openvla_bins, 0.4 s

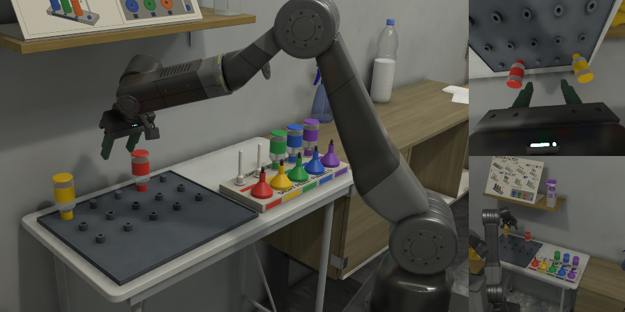R -268 -14 1228, -37 65 66, -71 26 -65, 57. Base. Camera 641, 2 -92 -39

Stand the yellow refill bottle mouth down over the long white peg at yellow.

59 152 108 128 128 128 132 128 128 128
